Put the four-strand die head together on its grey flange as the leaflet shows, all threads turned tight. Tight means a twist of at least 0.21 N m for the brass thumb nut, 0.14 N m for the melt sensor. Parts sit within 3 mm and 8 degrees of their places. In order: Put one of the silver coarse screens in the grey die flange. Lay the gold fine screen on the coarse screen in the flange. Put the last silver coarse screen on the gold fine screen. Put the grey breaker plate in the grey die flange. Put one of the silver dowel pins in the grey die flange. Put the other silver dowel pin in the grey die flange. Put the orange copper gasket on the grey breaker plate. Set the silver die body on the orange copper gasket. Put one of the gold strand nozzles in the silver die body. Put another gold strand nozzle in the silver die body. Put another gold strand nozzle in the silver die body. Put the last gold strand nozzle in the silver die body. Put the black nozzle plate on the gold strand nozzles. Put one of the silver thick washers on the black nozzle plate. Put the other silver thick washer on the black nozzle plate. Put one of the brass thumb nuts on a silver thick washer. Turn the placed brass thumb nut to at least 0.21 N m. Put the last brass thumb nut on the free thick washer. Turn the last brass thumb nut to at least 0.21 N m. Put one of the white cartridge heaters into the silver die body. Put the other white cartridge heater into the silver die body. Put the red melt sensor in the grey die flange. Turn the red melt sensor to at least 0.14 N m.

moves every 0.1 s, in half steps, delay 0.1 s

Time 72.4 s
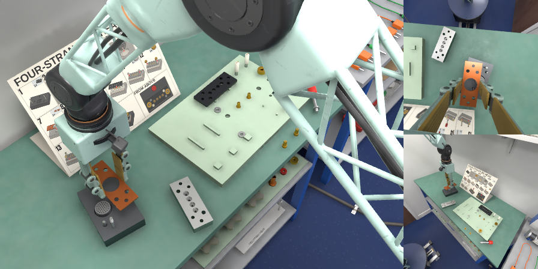C553 R442729390500600501425501434053e509560342

R475510478497516501500
R488512488499508502500
R494510493
R497508497
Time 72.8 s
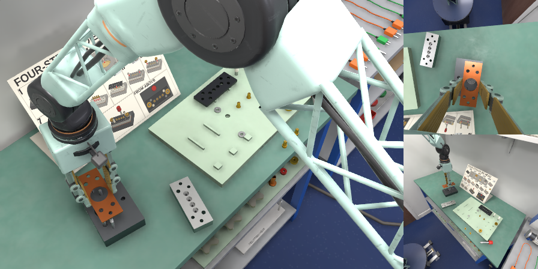C553 R437731385501600500416501446053e505562339

hold
R500502500
hold
hold
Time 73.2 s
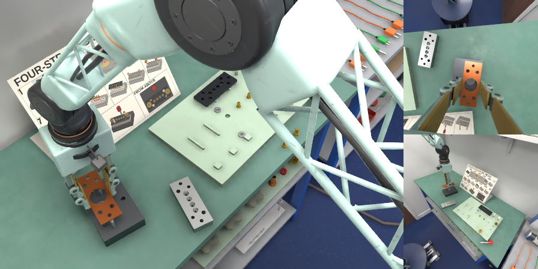C553 R436732385500600500416500446053e505563339

hold
R501508498
R501518498
R500524500
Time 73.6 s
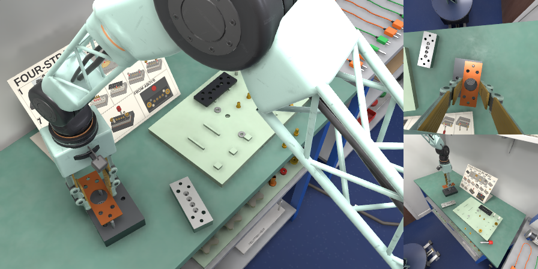C553 R437733385500600500416500446053e505563339

R500520500
R500522500
R500528500
R500534500
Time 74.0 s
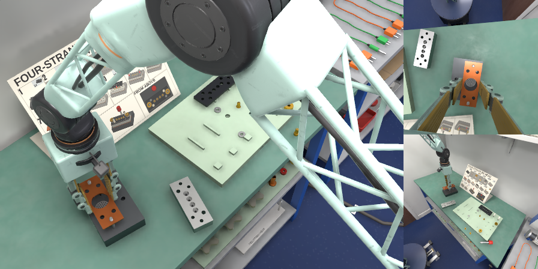C553 R437738385500600500416500446053e503566341

R500534500
R500528500
R500524500
R500516500
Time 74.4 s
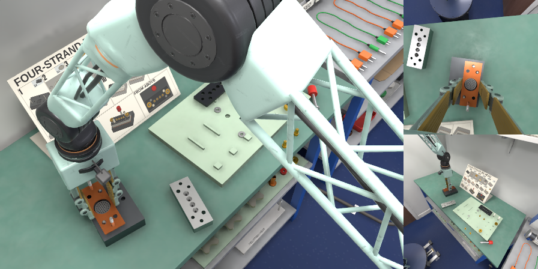C553 R436745385500600500416500446053e500570342

R500510500
hold
R500500500
hold
hold
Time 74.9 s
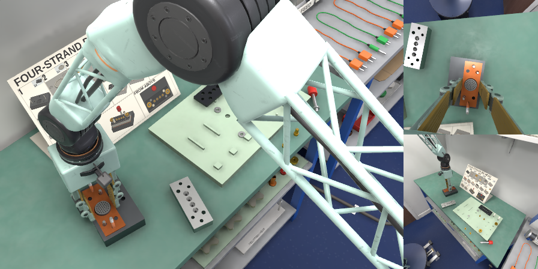C553 R436747385500600500416500446053e499571343

R500500500500500500510
hold
hold
hold
hold
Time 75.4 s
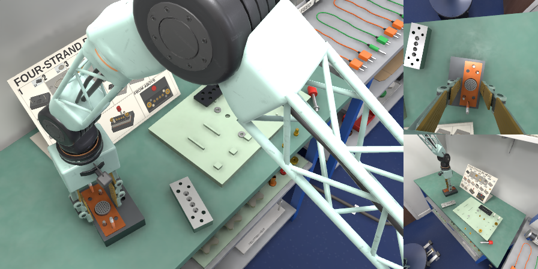C553 R436747385500600500416500446063e499571343

hold
R504482500
R511462501
R535450505500502500500
R562458509
R592474511498504499500
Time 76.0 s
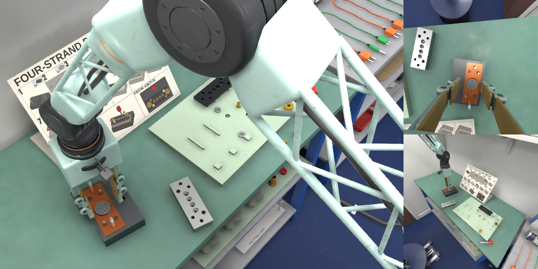C553 R439741385500600501416500446063e503566342

R606486514498506499503
R612496514498508499500
R614498515499508497500
R614502515499508497500
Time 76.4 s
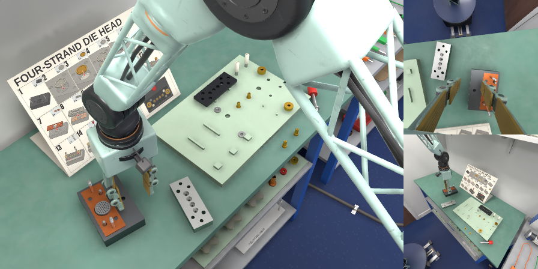C553 R460737388499600500414499449066e515557345

R610506514500506496500
R600514513500506496500
R585522511
R558530507500504496500
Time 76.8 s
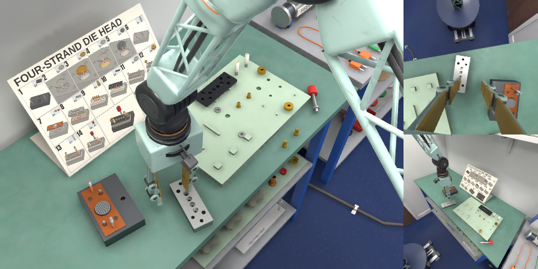C553 R482738390498600501412499453066e526552349

R531530503
R513522501
R504516502
R500508500
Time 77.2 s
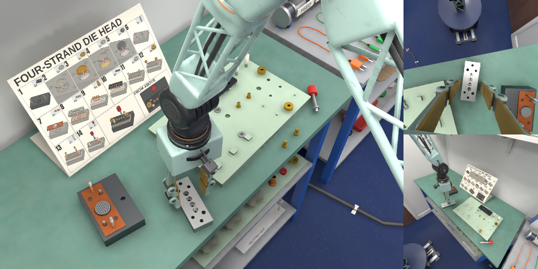C553 R491744391499600500411499455066e528554354

R500506500
hold
hold
hold
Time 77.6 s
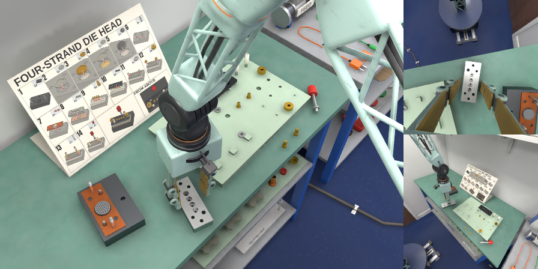C553 R491745392500600500411500455066e527555354

R500516500
R500530500
R500538500
R500532500
R500522500
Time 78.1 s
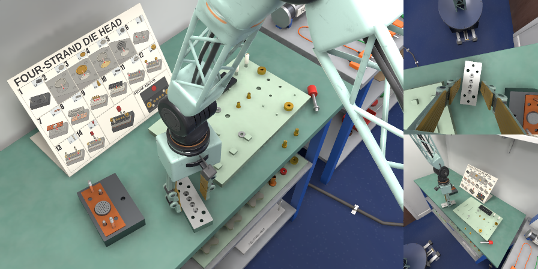C553 R491750392500600500411500455066e525558357

R500516500
R502508501
R500506500
hold
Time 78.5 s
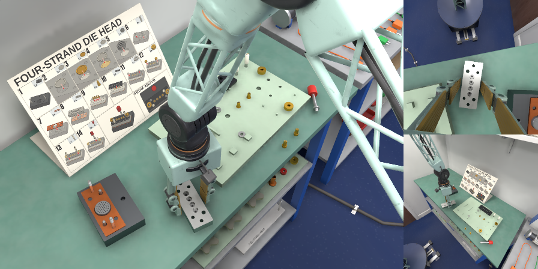C553 R491754392500600500411500455066e523561358

hold
R500500500500500500460
R500500500500500500460
R500500500500500500460
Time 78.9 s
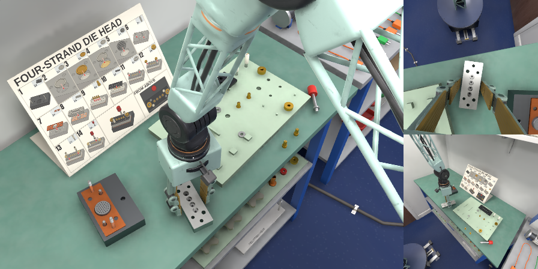C553 R491754392500600500411500455066e523561358

R500500500500500500460
R500500500500500500490
R502500501500500500490
R502500501500500500490
hold
R500500500
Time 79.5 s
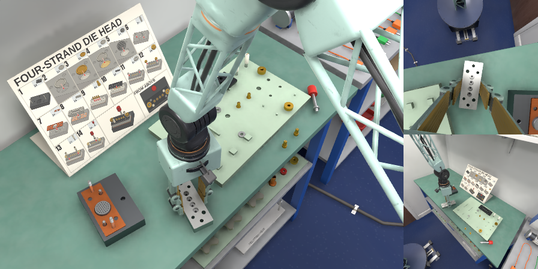C553 R491754392500600500411500455053e523561358

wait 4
R497478501
R491456500
R469430497500498500500
R442414493
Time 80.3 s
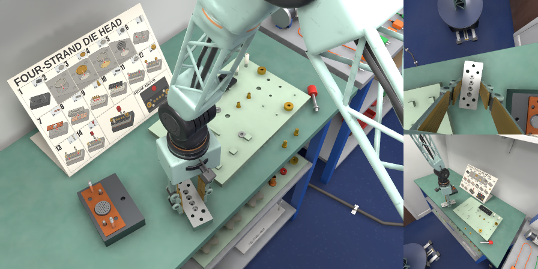C553 R490751392500600500411500455053e524559357

R415420489500496500500
R399434489499494502500
R390456489501492503500
R390462486503494503500
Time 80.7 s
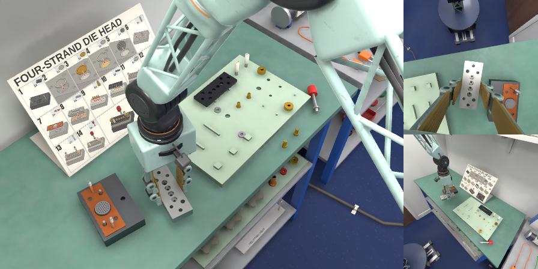C553 R475737390502600499412501452053e522553347

R386464485502494505500
R388464486502494505500
R398468488500494504500
R411476488500494504500
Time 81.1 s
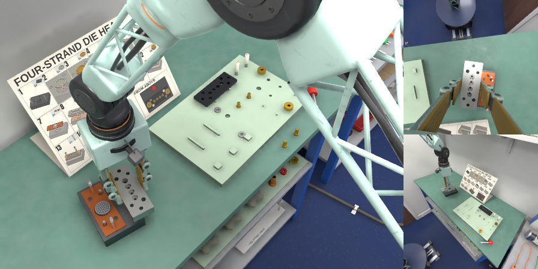C553 R452730387502600500414501448053e513556341

R434488491
R456500495502498505500
R477506498
R490504498
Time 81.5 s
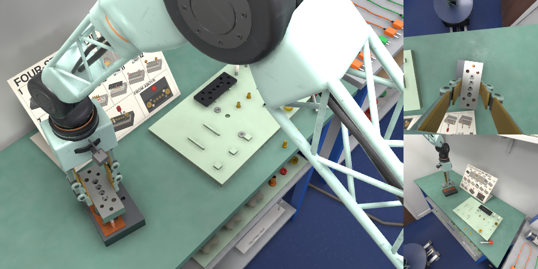C553 R438729385501600500416501446053e507561339

R498500499
hold
R502496501
hold
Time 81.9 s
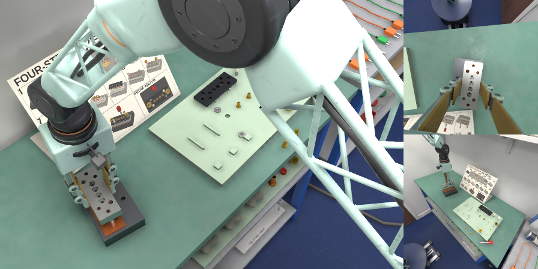C553 R436731385500600500416500446053e506562339

hold
hold
R501502498
R501512498500498500500
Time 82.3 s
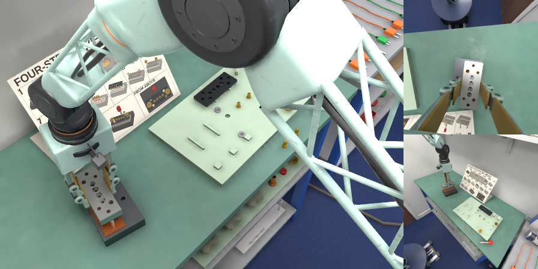C553 R436731385500600500416500446053e506562339

R500516500
R500512500
R500516500
R501522498
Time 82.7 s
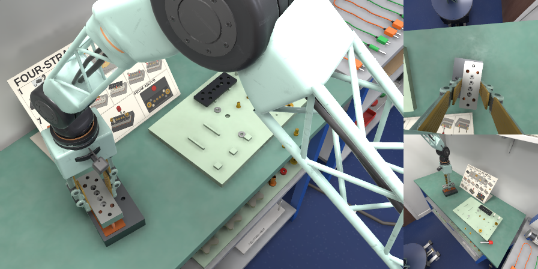C553 R436735385500600500416500445053e504564340

R501528498
R500524500
R500522500
R502516501
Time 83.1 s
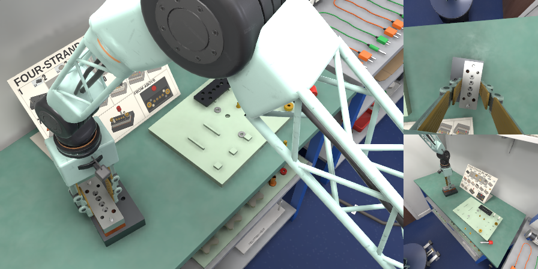C553 R436742385500600500416500445053e502568342

R500508500
R500502500
hold
hold
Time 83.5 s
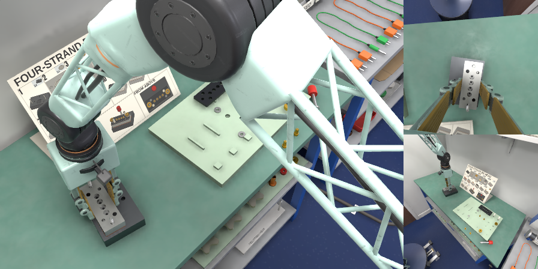C553 R436745385500600500416500445053e500570343

hold
R501500498500500500510
hold
hold
hold
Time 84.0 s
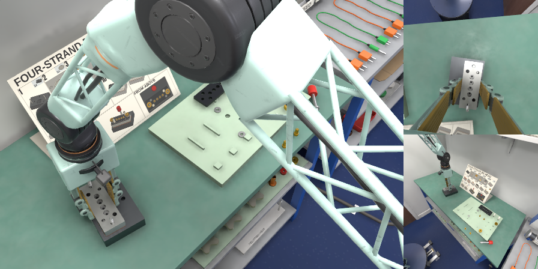C553 R436745385500600500416500445058e500570342

hold
hold
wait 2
R500480500
R503458503
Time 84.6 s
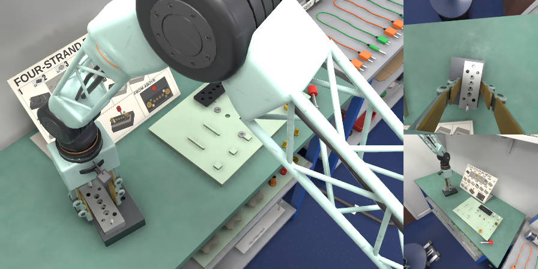C553 R437745385500600500416500445064e500570343

R515442516
R531446532
R554462554
R572476573498500499460
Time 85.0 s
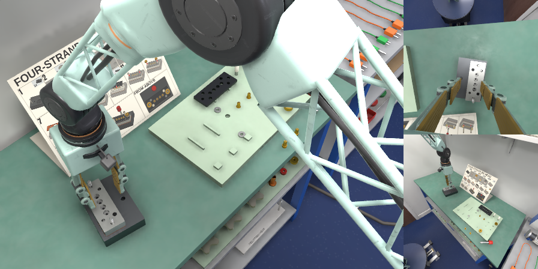C553 R441734389499600501416500445064e506564342

R581492582498500499460
R583500582499502497460
R584502581
R583504582501500498500
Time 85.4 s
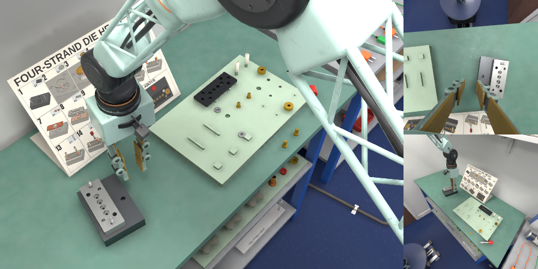C553 R457733405499600499416499446029e516561351

R583504582
R583504582
R583504582
R583502582
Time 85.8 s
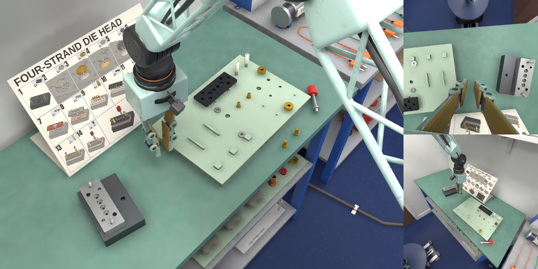C553 R474733422499600499416499445022e526561362

R583504582
R584504581
R582504580
R583504582
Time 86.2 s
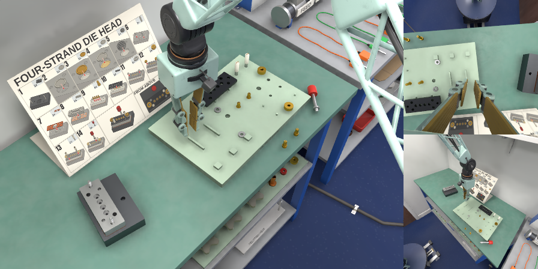C553 R492734439499600499416498445022e537563372

R583504582
R583504582
R581504582
R582506580
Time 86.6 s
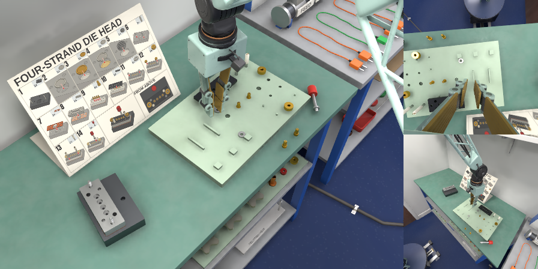C553 R509735456499600498416498445022e547566382

R576512575
R565516565
R545524545
R527526528
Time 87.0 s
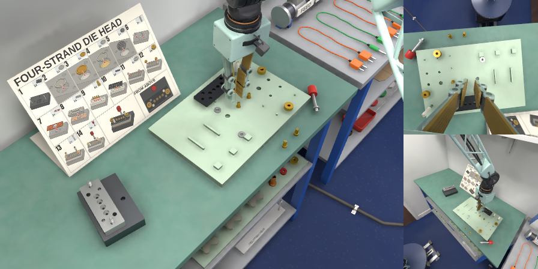C553 R523737470499600498416498445022e557571391

R510520511
R503514503
R500510500
R500506500
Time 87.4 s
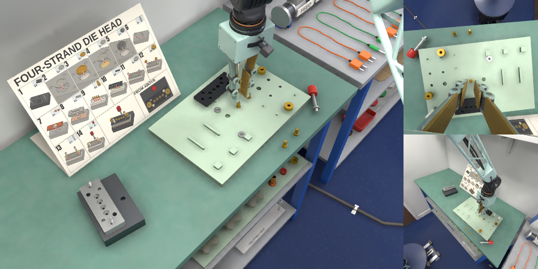C553 R526741473500600499416499445022e558575394

hold
hold
hold
R498516499
R499530497
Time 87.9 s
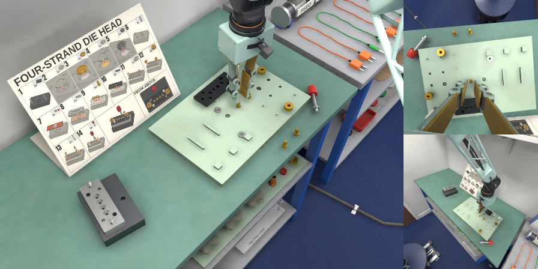C553 R526742473500600500416500445022e558575394

R501536498
R500528500
R500520500
R500516500
